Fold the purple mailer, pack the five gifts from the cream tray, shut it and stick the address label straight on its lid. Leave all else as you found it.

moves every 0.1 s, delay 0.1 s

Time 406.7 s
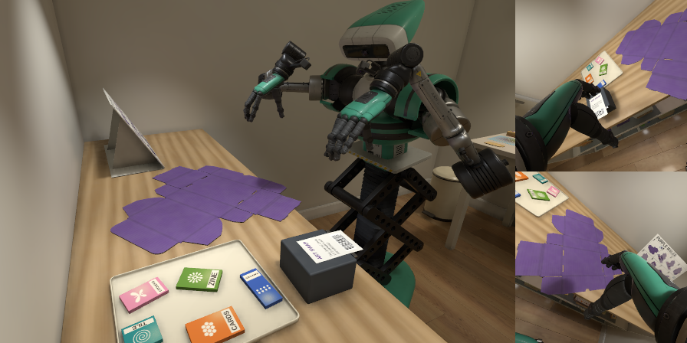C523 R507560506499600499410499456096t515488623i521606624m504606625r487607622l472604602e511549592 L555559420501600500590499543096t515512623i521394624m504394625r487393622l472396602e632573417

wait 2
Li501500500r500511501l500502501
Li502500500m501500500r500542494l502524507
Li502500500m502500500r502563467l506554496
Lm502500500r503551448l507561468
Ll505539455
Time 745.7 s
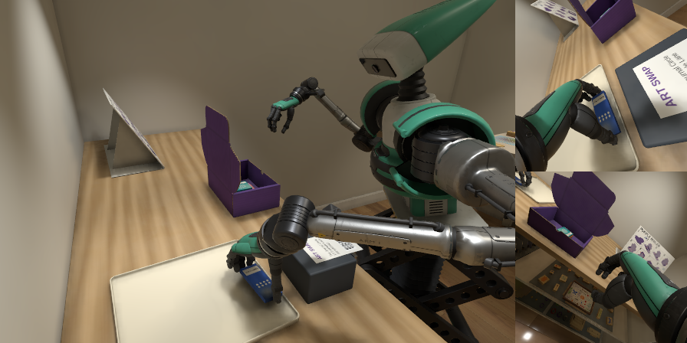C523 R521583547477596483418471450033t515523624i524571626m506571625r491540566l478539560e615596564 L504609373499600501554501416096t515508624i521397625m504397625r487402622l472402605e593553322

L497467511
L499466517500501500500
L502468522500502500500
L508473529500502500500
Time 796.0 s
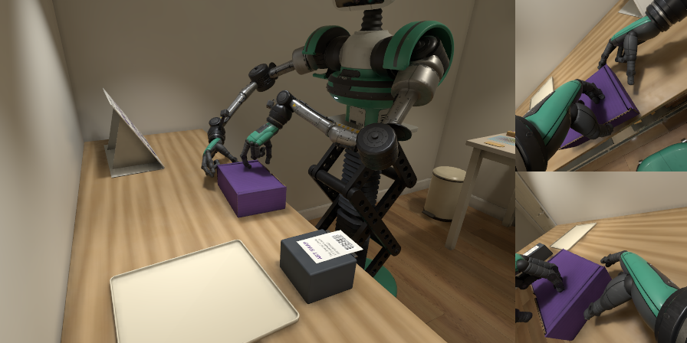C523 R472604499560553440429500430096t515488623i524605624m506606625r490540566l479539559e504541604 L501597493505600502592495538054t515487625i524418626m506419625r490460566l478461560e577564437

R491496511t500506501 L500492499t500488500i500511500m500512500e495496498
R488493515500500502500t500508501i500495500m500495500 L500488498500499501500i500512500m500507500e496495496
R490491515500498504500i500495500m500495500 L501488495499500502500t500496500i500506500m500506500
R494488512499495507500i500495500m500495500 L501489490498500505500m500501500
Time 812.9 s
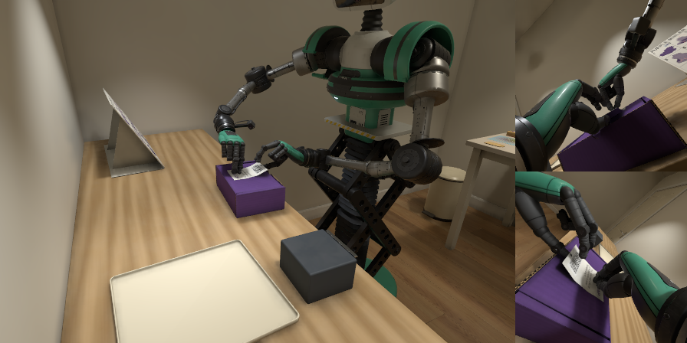C523 R483597477501589455540458418000t514548622i523551626m503550625r490543556l478541551e500542592 L503593483416542466539591516032t515476623i523429626m506429625r490460561l478460555e604576437

Lt500521499l500500503
Lt500521499r500500502l500500502
Lt500521500r500500502l500500502
R499504500 L501507500t500521500r500500502
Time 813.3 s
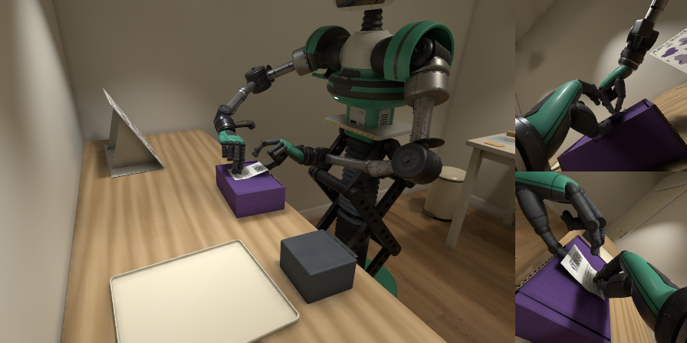C523 R483597477501589455540458418000t514548622i523551626m503549625r490543556l478541551e500542592 L503592483416542466539591516040t515479622i523424626m507424626r490460564l478461558e604576437

Lt500522500r500500502
Lt500522500l501500501
Lt500522500
Lt501523500
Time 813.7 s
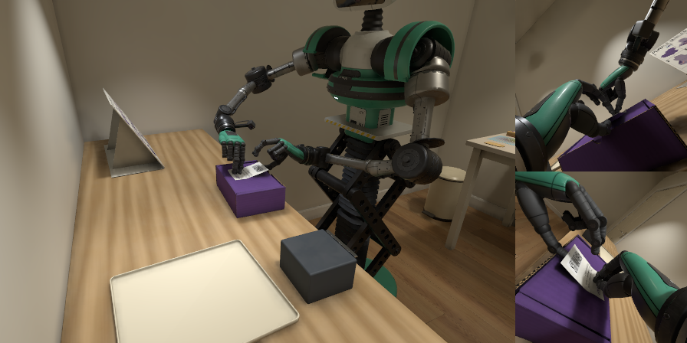C523 R483597477501589455540458418000t514548622i523551626m503549625r490543556l478541551e500542592 L503592483416542466539591516042t515480623i523424626m507424626r490460566l479461559e604576437

hold
Lt501522499
Lt501520499
Lt502519499
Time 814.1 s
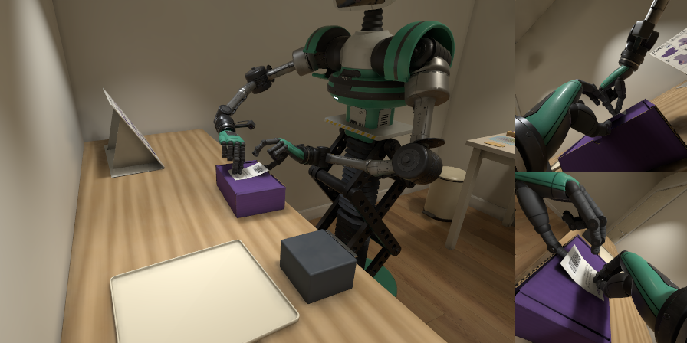C523 R483597477501589455540458418000t514548622i523551626m503549625r490543556l478541551e500542592 L503591483416543466539590516042t515481623i523424626m507424626r490460566l479461560e604576437

Lt502518499
Lt502517499
Lt502515499
hold
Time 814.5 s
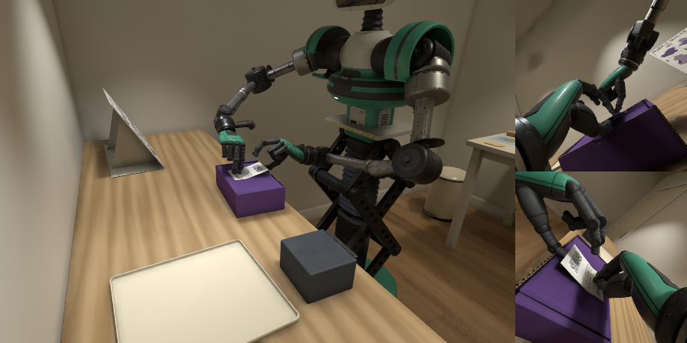C523 R483597477501589455540458418000t514548622i523551626m503549625r490543556l478541551e500542592 L503592483416543466540590516040t516479622i523424626m507424626r490460566l479461560e604576437

hold
Lt502517500
hold
hold
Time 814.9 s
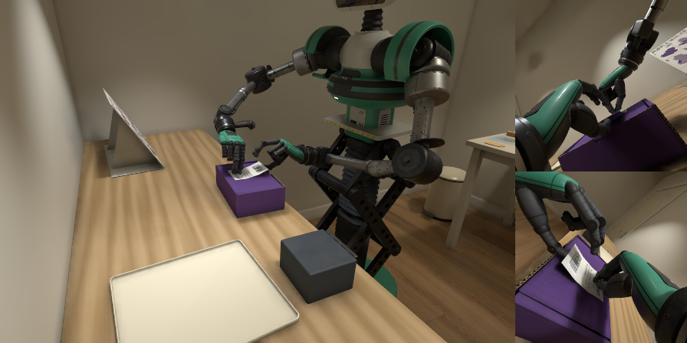C523 R483597477501589455540458418000t514548622i523551626m503549625r490543556l478541551e500542592 L503592483416543466540590516039t516478622i523424626m507424626r490460566l479461560e604576437

Lt502518500
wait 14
Lt503518501
hold
Lt503518500
hold
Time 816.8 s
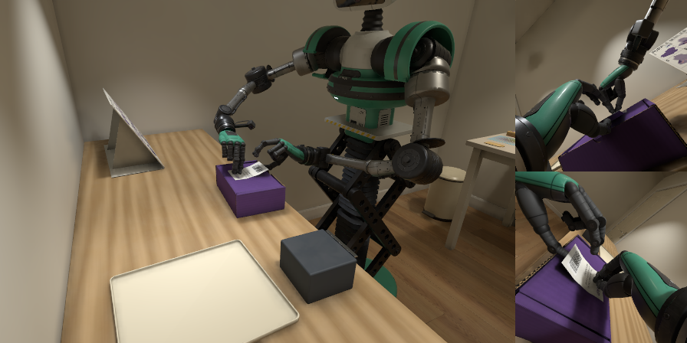C523 R483597477501589455540458418000t514548622i523551626m503549625r490543556l478541551e500542592 L503592483416543466540590516039t517477621i523424626m507424626r490460566l479461560e604576437

Lt502518500
hold
hold
L500506500501500496500
L501504501504500489500
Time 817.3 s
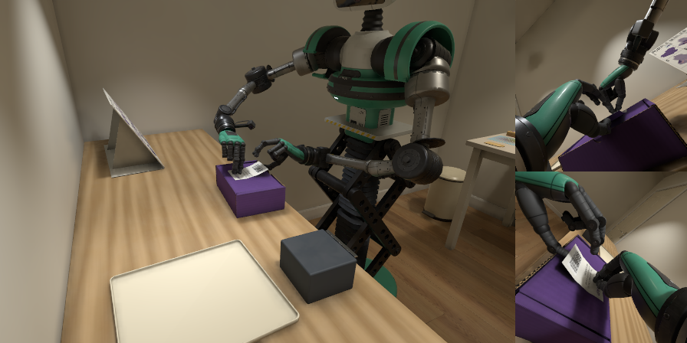C523 R483597477501589455540458418000t514548622i523551626m503549625r490543556l478541551e500542592 L503592483417545466542589516039t517478621i523424626m507424626r490460566l479461560e604576436

L501502501506500484500t501517501e502498495
L501501501507500483500t500515500
L502500501507500483500
L502499500507500482500
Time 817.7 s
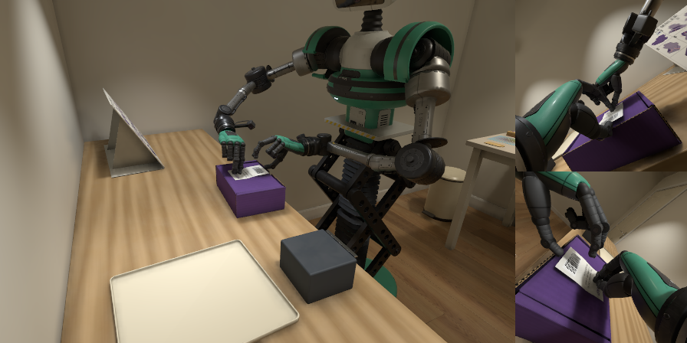C523 R483597477501589455540458418000t514548622i523551626m503549625r490543556l478541551e500542592 L504592484430566472561575525046t518484621i523424626m507424626r490460566l479461560e605575435

L502498501507500482500
L503496502507500482500t499509500e493497499
L503496501507500481500t499506501e490497499
L500497500507500482500t499497502e489498501
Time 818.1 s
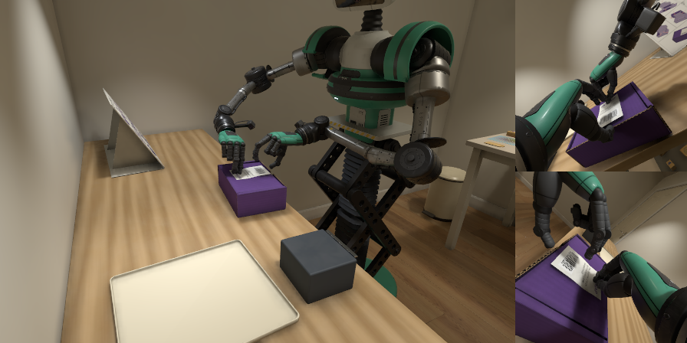C523 R483597477501589455540458418000t514548622i523551626m504549625r490543556l478541551e500542592 L506592485451585480579553531055t517493622i523424626m507424626r490460566l479461560e602574434

L500498500507500482500t499491503
L500497500507500482500t499490502
L500498500507500482500
L499499499506500482500
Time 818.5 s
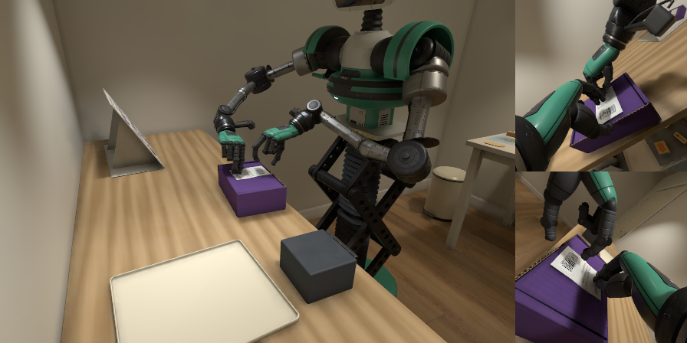C523 R483597477501589454540458418000t514548622i523551626m504549625r490543556l478541551e500542592 L507592485475596490590527535045t515484625i523424626m507424626r490460566l479461560e597574436

L498500499506500483500
L497501499507500483500
L498502499506499486500
hold
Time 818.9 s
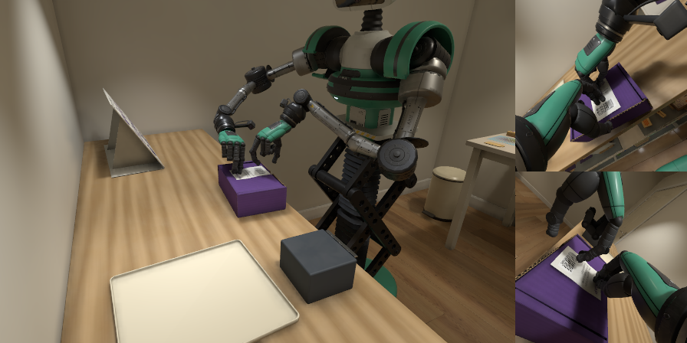C523 R483597477501589454540458418000t514548622i523551626m504549625r490543556l478541551e500542592 L508592486500600500593500537044t515483625i523424626m507424626r490460566l479461560e590574440

L499500500500500498500
hold
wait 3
L499501499
hold
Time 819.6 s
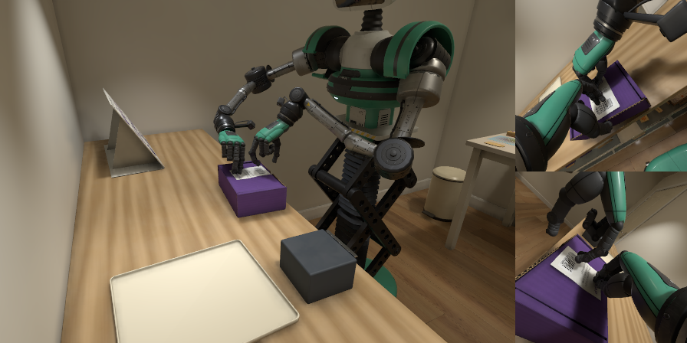C523 R483597477501589454540458418000t514548622i523551626m504549625r490543556l478541551e500542592 L508592486501600499593500536044t515483625i523424626m507424626r490460566l479461560e590574440

L499501499
hold
hold
R500504501501501500500
R500504501501502500500
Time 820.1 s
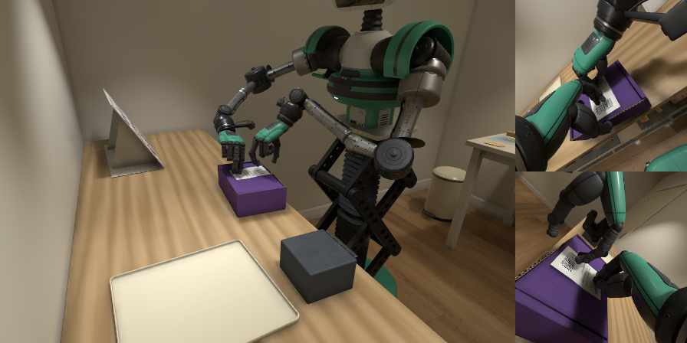C523 R483597477501589455539458418000t514548622i523551626m504549625r490543556l478541551e500542592 L508592485501600499593500536044t515483625i523424626m507424626r490460566l479461560e590574440

hold
R500504501500502501500
hold
R500504501501502500500
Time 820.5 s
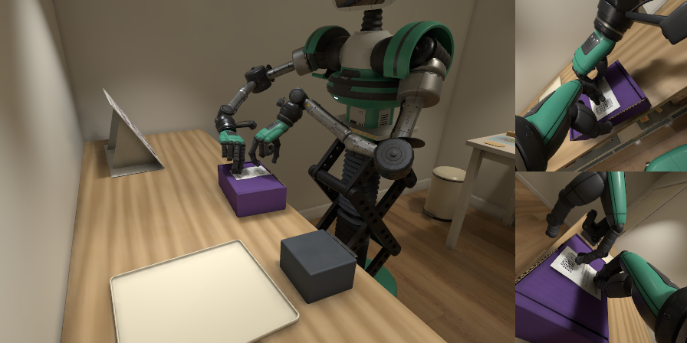C523 R483597477499589454537458417000t514548622i523551626m504549625r490543556l478541551e500542593 L508592485501600499593500536044t515483625i523424626m507424626r490460566l479461560e590574440

hold
hold
R500498499501500499500 L507503497500501500500e507498492
R501493497501500498500 L513506494
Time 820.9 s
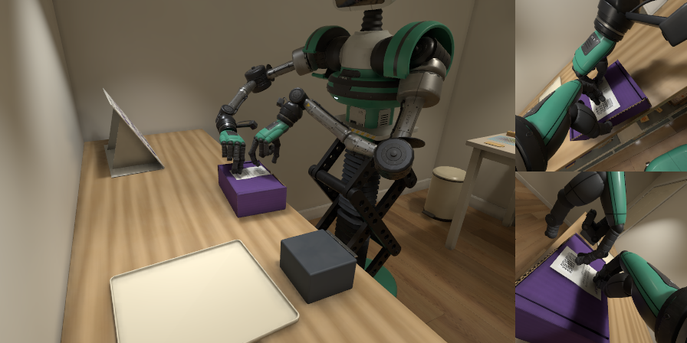C523 R483597477500589455536458417000t514548622i523551626m504549625r490543556l478541551e500541593 L509593485501600499593500536044t515483625i523424626m507424626r490460566l479461560e591573439

R505492490502499495500 L512507491500501500500
R508496486504498491500 L508507490
R507502488503498492500 L504507492
R504505493502499495500 L502507495
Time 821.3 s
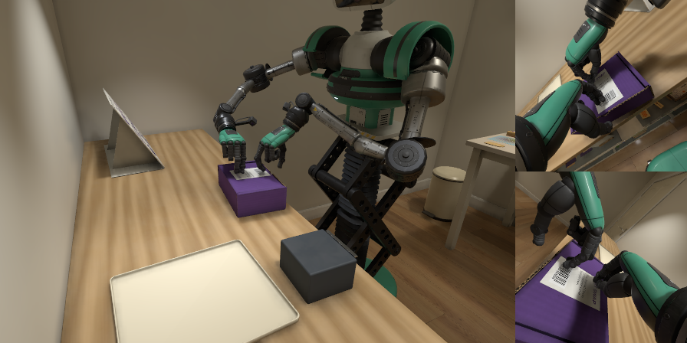C523 R486595472509591459534458416000t514548622i523551626m504549624r490543556l478541551e498541587 L512596481500600499594500535044t515483625i523424626m507424626r490460566l479461560e596573435

R502508497 L500507499
R501508499500500499500 L500507500
Rm502492496 L501505500
L501505500i501499500
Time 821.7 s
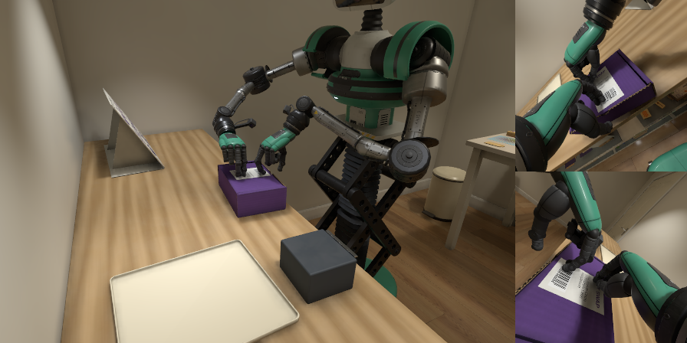C523 R487597471511590459533458416000t515548622i523551626m504549624r490543556l478541551e499542586 L512598481499600499594501535044t515483625i523424625m507424625r490460566l479461560e597573435

Li501500500
hold
Rt501511495m498493496
Lm499499500
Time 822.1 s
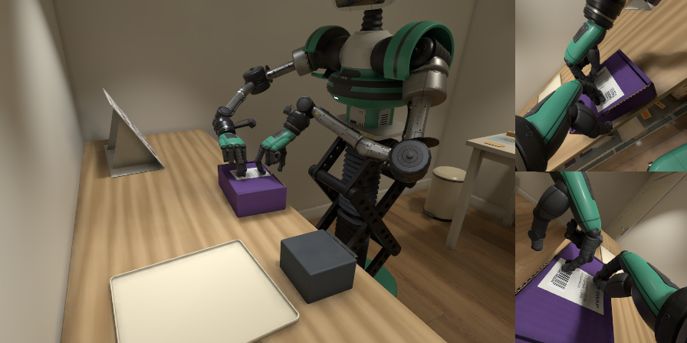C523 R487597471511590459533457416000t516548622i524552626m507549624r490543556l478541551e499542586 L512598481499600499594501535043t515483625i523424625m507424625r490460566l479461560e598573435

R500504501t501512494 L501504501
R498499503m500492496 L500499502
R496494507 L498495506
R494493515 L494494513
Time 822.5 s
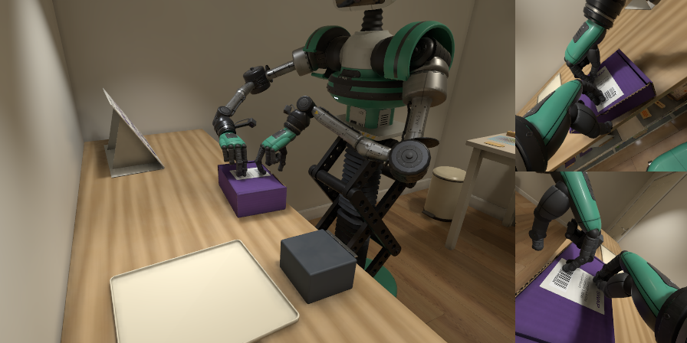C523 R486596473512591460533458415000t515548622i524552626m506548624r490543556l478541551e498541587 L512597482500600499594500535044t515483625i524424625m506424625r490460566l479461560e596573436

R493495522 L493496520
R493500523 L494499520m501500500
R494503518 L495503516
R496506510 L497507509
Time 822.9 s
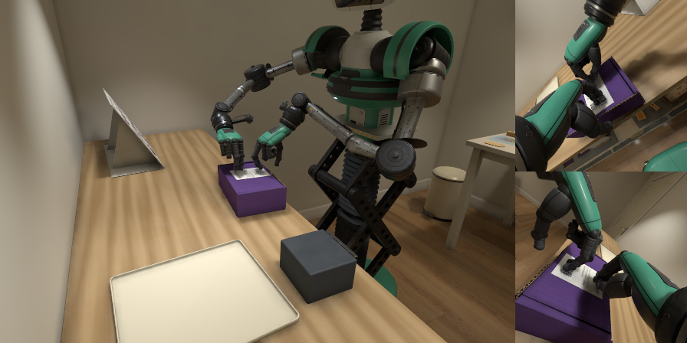C523 R483596482511591459533458415000t516547622i524552626m506548624r490543556l478541551e500540594 L509597490501600499594500535044t515483625i524424625m507424625r490460566l479461560e591575442

R498508504 L499508503
R499506501t501509496i498491496m500495497r499501498l500501499 L500505501
R500503501t500500499i500495498m499499499l500501498 L501504501
R500499500t500506497i498493497m499497498r500500499l501500500 L502497499
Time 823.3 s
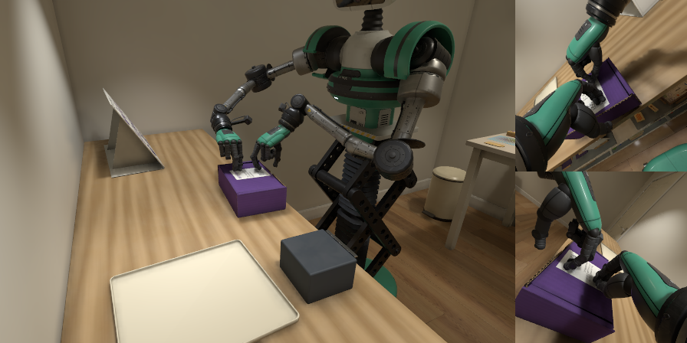C523 R483597483511591459533458416000t516547622i524551626m506548624r490544555l478542550e500541594 L509598490499600499594501535044t515483625i524424625m507423625r490460566l479461560e591575442

R501495500t501513494i496489495m499493496r500499501 L504490496
R503493501t501510496i497491496m500494497 L509484489e504495488
R506494503t502512495i497490496m500493496 L515483481500501500500
R510497503t502512495 L516484474500503502500
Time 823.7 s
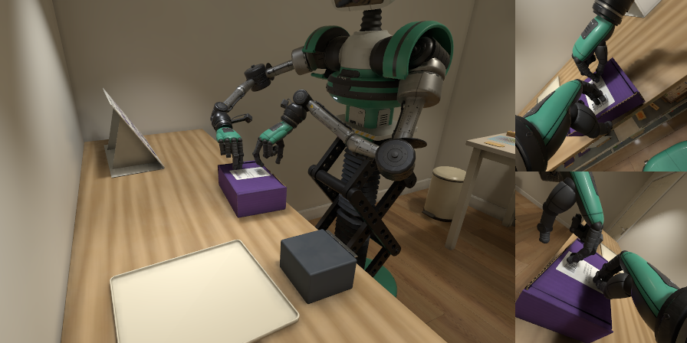C523 R484595484512591459533458415000t516548622i524551625m505548624r490543556l478542551e500540596 L514591484500600499594501534044t515483625i524424625m507424625r490460566l479461560e593573438

R513499504 L512486469500504504500
R515501505 L506488466500507507500
R515502506 L502490464499510510500
R512503504 L504492465499511511500
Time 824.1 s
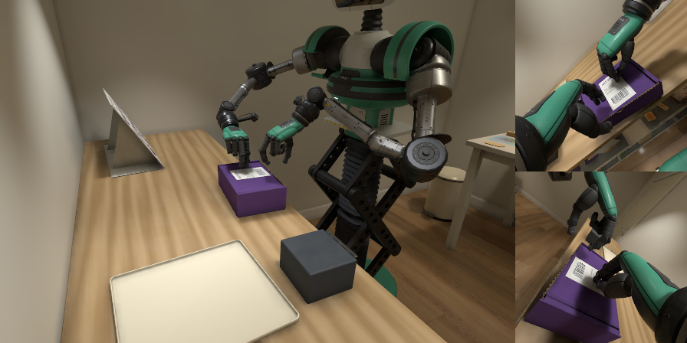C523 R490595485511591459533458415000t515548622i524551626m505548624r490543556l478542551e501539600 L516587472490599499596510525044t515483625i524424625m507424625r490460566l479461560e607567425

R508505503t500504498i499494498m500497499r500501498l500501499 L508492467498510511500
R505507502t499496501i500498500m500501501 L512493469498510510500
R502508501t499495501r500500501l500500501 L514494472498509509500
R501505500m500501500r500499503l501499503 L509496483499506505500
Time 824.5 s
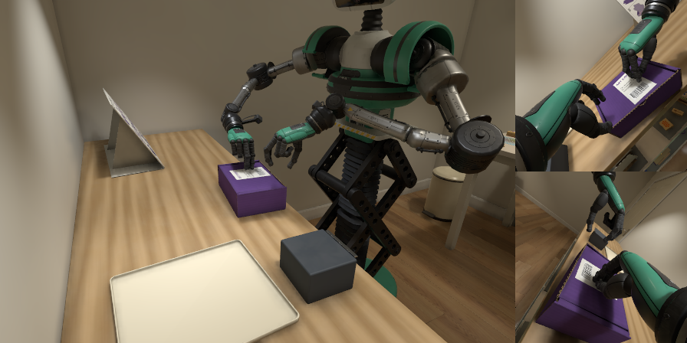C523 R492597486511591459533458416000t516546622i525552626m505548624r490544555l478542550e502540601 L520584458475597499596525510044t515483625i524424625m507424625r490460566l479461560e626552414

R501504500t500504498i498494498m500498499r500498504l501498504
R501499497t501511495i497491496m499495497r500499502l501499502 L499500500500500500500
R503494493t501513495i497490496m500493497r500500499l500500499
R506493485i497491496m500494497r500501498
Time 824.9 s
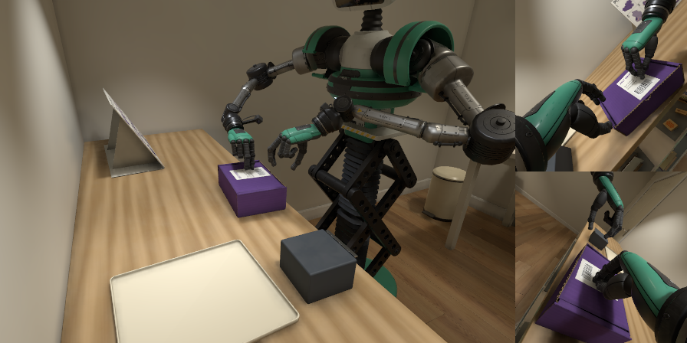C523 R493596484512591459533458415000t515548621i525550626m505547624r490542558l478541552e501539600 L520583457473596499596527508044t515483625i524424625m507424625r490460566l479461560e628550413

R508496479i497491496
R508500479t502512495m500494496r500501499l500501499
R506504483
R503506490
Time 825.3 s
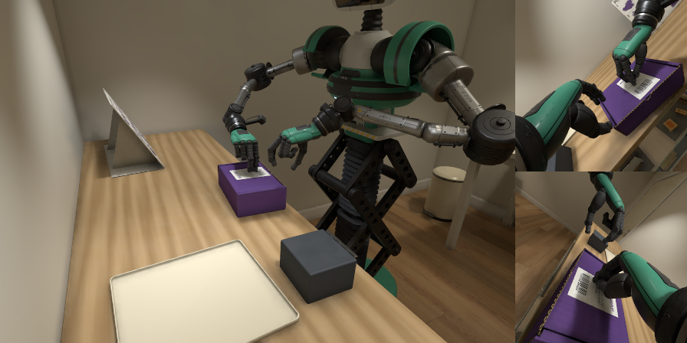C523 R496596476512591460533458415000t515548621i525550625m504547624r490543556l478542551e499540593 L520583457473596499596527508044t515483625i524424625m507424625r490460566l479461560e628550413

R501507496 L500500500
R501505500t501504499i497494498m501497499r500501498l500501498
R500504501t499496502i499499500m501502502
Rt499496501r500499501l501499501
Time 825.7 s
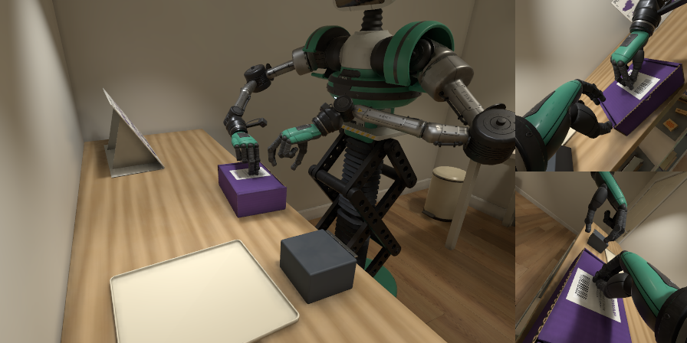C523 R496597475511590459533458416000t516548622i525553626m505547624r490544555l477543549e499541592 L520583457473596499596527508044t515483625i524424625m507424625r490460566l479461560e628550413

Rt500503498i498494497m500499499r500498503l501498503
Rt501510495i497489495m500495497
Rt501512494i497489495m500494496l500500501
Rt501512495i496489496r500501499l500501499
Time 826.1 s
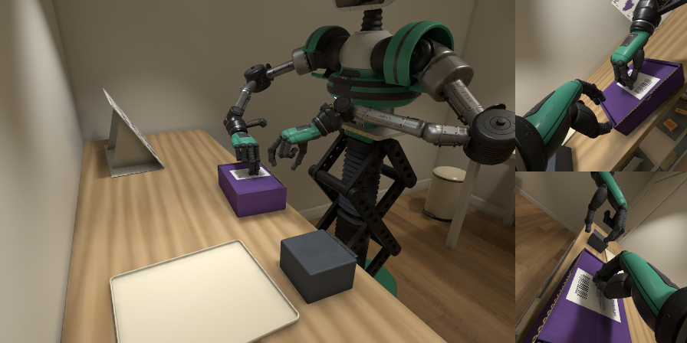C523 R496597475511590459533458416000t516548621i525551626m506547623r490543557l478542552e499541592 L520583457473596499596527508044t515483625i524424625m507424625r490460566l479461560e628550413

Ri496490496m500494497
L500499500
Rr499500499
L500499501
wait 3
R501494501t500507497i497493497m500497499 L493498492t500505500i500494500m500495500
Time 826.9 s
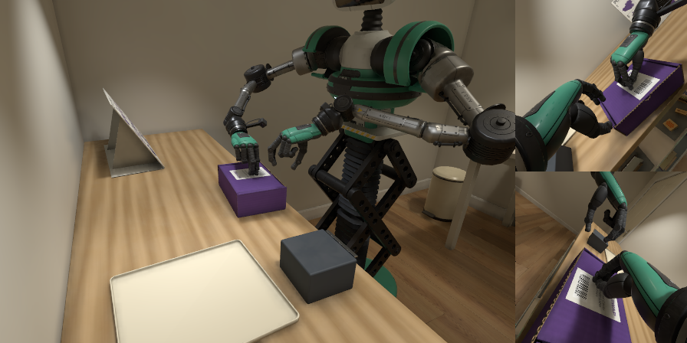C523 R496597475511590459533458416000t516548621i525551626m506548623r489543556l478542551e499541592 L520583457473596499596527508044t515483625i524424625m507424625r490460566l479461560e628550413

R501485503t499490502i500507500m501513502r501499504l500500502 L486496484t500511500i500489500m500489500
R498479508501501500500t499470504i501523501m501526503r501497506l501497505 L486495480500502500500t500516500i500484500m500484500
R496479517501503500500t499466503i500526500m500533502r500498505l501496506 L490495479499505500500t500518500i500483500m500483500
R493480528501504500500t499470502i500519500m499525501l501498506 L495494477499508499500t500515500i500487500m500486500
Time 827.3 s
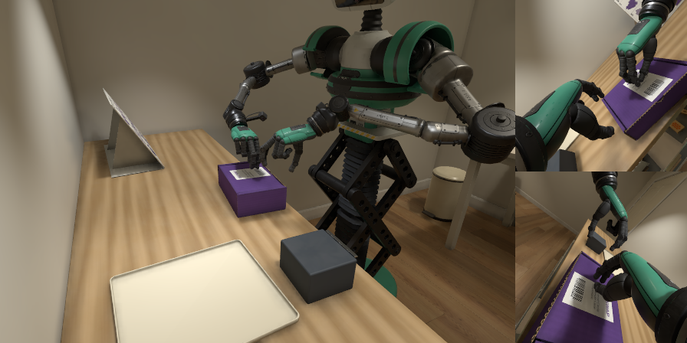C523 R495590479510591460531459414030t516525625i526570627m507571626r490540561l478539556e499536597 L515581449474596499596526504076t515499625i524407626m507408625r490460566l479461560e627547411

R492482537501505500500t499485499i498513498m499512499r500500502 L498493476499511499500i500492500
R491484542501506500500i499507499r500500502 L500492475499512499500
R490484543501506501500r500500502 L500492474499512499500
R489484542502505501500r500500502 L500492473499512499500
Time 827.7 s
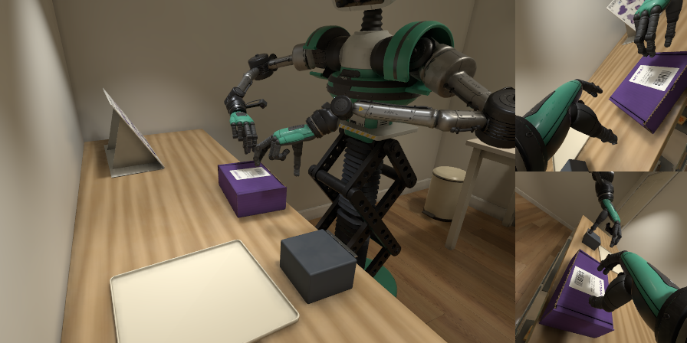C523 R491582499505592460523460411057t515511624i524583625m506583625r490540564l479539559e505529613 L515578438476597503596524485093t515507624i524399626m507400625r490460566l479461560e630536407

R490484542502505500500r500500502 L500492473499512499500
R490484542502506500500 L500493474499512499500
R490484543502506500500r500500501 L500493474499513499500
R490484543502506500500 L500493474499513499500
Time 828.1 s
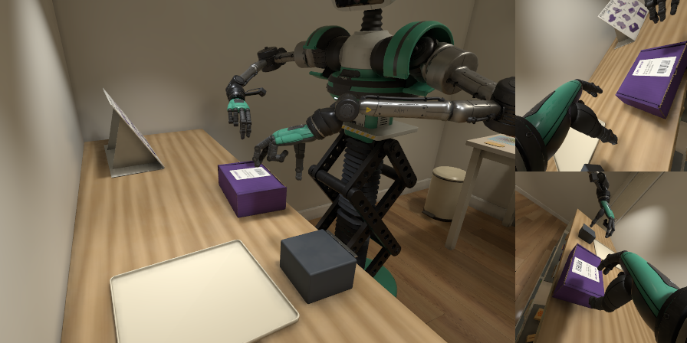C523 R486575517501593463515463408058t515510624i524583625m506583625r490540566l479539559e515522628 L515574426478597506591523466093t515507624i524399626m507399625r490460566l479461560e630531406

R490486540501505500500 L500494477499512499500
R494491524501503500500 L500496486499507499500
R498497508
hold
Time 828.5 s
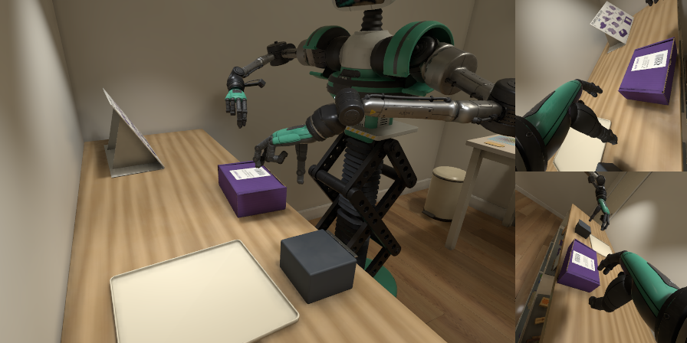C523 R484572526499593463512464408058t515510624i524583625m506583625r490540566l479539559e523518634 L515573422479598507588522458093t515507624i524399626m507399625r490460566l479461560e628532406

hold
hold
hold
hold
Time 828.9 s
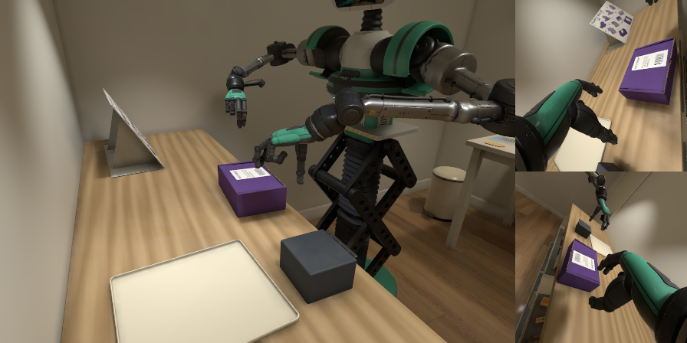C523 R484572526499593464512464407058t515510624i524583625m506583625r490540566l479539559e523518634 L515573422479598507588521458093t515507624i524399626m507399625r490460566l479461560e628532406

hold
hold
hold
hold
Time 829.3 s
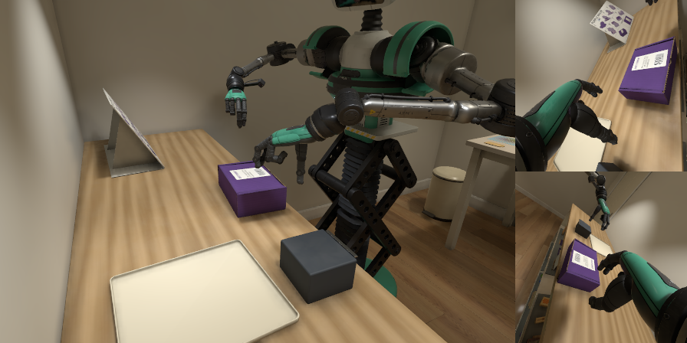C523 R484572526499593464512464407058t515510624i524583625m506583625r490540566l479539559e523518634 L515573422479598507588521458093t515507624i524399626m507399625r490460566l479461560e628532406

hold
hold
hold
hold
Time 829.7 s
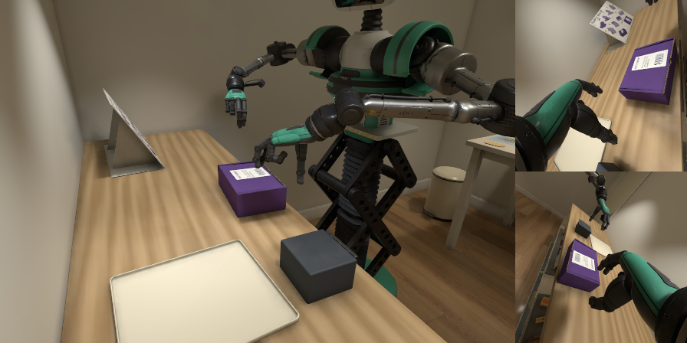C523 R484572526499593464512464407058t515510624i524583625m506583625r490540566l479539559e523518634 L515573422479598507588521458093t515507624i524399626m507399625r490460566l479461560e628532406

done
